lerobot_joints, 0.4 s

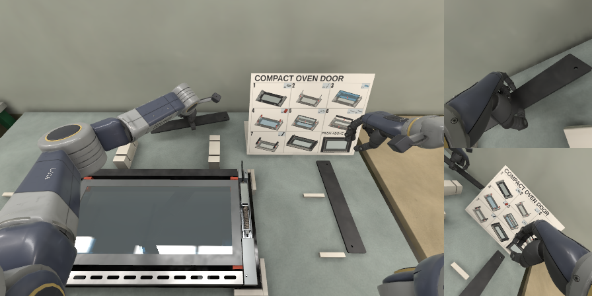R joints 94 81 -84 107 86 -52 -3, 466 -372 1031, 17 4 -98, 95 25 17, 17, tips 15 31 125, 24 63 125, 6 63 126, -10 40 66, -21 39 59. L joints 14 74 -89 49 45 -59 62, 701 121 881, 0 -1 -100, -97 -25 0, 29, tips 16 -17 107, 16 -77 108, 6 -44 65, -10 -42 58, -22 -41 53. Torso joints 598. Base. Head 0 51. Camera 110 -2 1453, 62 0 -78, 0 -100 0
{"right_j1.pos": 94.2, "right_j2.pos": 80.8, "right_j3.pos": -83.5, "right_j4.pos": 107.2, "right_j5.pos": 85.6, "right_j6.pos": -51.8, "right_j7.pos": -3.5, "right_grip.pos": 18, "right_thumb_x.pos": 14.8, "right_thumb_y.pos": 30.8, "right_thumb_z.pos": 124.7, "right_index_x.pos": 23.7, "right_index_y.pos": 63.0, "right_index_z.pos": 125.3, "right_middle_x.pos": 6.4, "right_middle_y.pos": 63.2, "right_middle_z.pos": 125.8, "right_ring_x.pos": -10.0, "right_ring_y.pos": 40.0, "right_ring_z.pos": 66.0, "right_little_x.pos": -21.1, "right_little_y.pos": 39.3, "right_little_z.pos": 59.2, "left_j1.pos": 13.9, "left_j2.pos": 74.0, "left_j3.pos": -88.7, "left_j4.pos": 48.8, "left_j5.pos": 44.6, "left_j6.pos": -58.8, "left_j7.pos": 62.3, "left_grip.pos": 30, "left_thumb_x.pos": 15.9, "left_thumb_y.pos": -16.5, "left_thumb_z.pos": 107.5, "left_index_x.pos": 16.1, "left_index_y.pos": -77.4, "left_index_z.pos": 108.0, "left_middle_x.pos": 6.4, "left_middle_y.pos": -44.2, "left_middle_z.pos": 65.4, "left_ring_x.pos": -10.0, "left_ring_y.pos": -42.0, "left_ring_z.pos": 58.1, "left_little_x.pos": -21.8, "left_little_y.pos": -40.7, "left_little_z.pos": 53.1, "t1.pos": 597.8, "forward.pos": 0.0, "left.pos": 0.0, "turn_left.pos": 0.0, "pan.pos": 0.0, "tilt.pos": 51.3}

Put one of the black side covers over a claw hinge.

{"right_j1.pos": 94.2, "right_j2.pos": 80.8, "right_j3.pos": -83.5, "right_j4.pos": 107.2, "right_j5.pos": 85.6, "right_j6.pos": -51.8, "right_j7.pos": -3.5, "right_grip.pos": 18, "right_thumb_x.pos": 14.7, "right_thumb_y.pos": 31.1, "right_thumb_z.pos": 124.7, "right_index_x.pos": 23.6, "right_index_y.pos": 62.9, "right_index_z.pos": 125.3, "right_middle_x.pos": 6.2, "right_middle_y.pos": 64.0, "right_middle_z.pos": 125.5, "right_ring_x.pos": -10.1, "right_ring_y.pos": 40.0, "right_ring_z.pos": 65.7, "right_little_x.pos": -21.4, "right_little_y.pos": 39.3, "right_little_z.pos": 58.6, "left_j1.pos": 35.4, "left_j2.pos": 75.4, "left_j3.pos": -89.9, "left_j4.pos": 73.7, "left_j5.pos": 50.2, "left_j6.pos": -57.6, "left_j7.pos": 46.3, "left_grip.pos": 15, "left_thumb_x.pos": 15.9, "left_thumb_y.pos": -25.5, "left_thumb_z.pos": 104.5, "left_index_x.pos": 17.1, "left_index_y.pos": -68.4, "left_index_z.pos": 105.0, "left_middle_x.pos": 6.4, "left_middle_y.pos": -45.2, "left_middle_z.pos": 63.4, "left_ring_x.pos": -10.0, "left_ring_y.pos": -43.2, "left_ring_z.pos": 56.2, "left_little_x.pos": -21.9, "left_little_y.pos": -41.9, "left_little_z.pos": 51.1, "t1.pos": 598.0, "forward.pos": 0.0, "left.pos": 0.0, "turn_left.pos": 0.0, "pan.pos": 0.0, "tilt.pos": 51.3}
